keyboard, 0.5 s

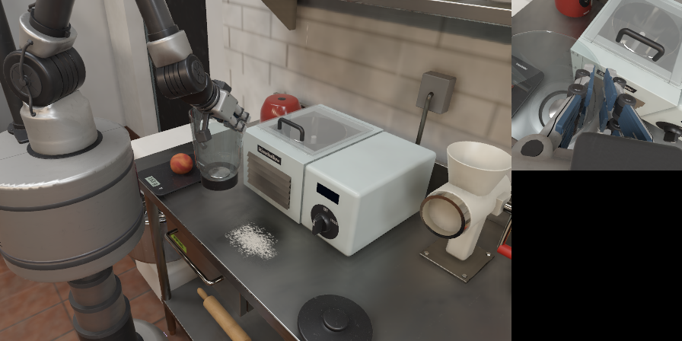R -42 406 903, 39 65 66, 84 4 -54, 14. Camera 687, 0 52 85, 100 0 0

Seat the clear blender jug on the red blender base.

> a18 r87 w77 e2 x14
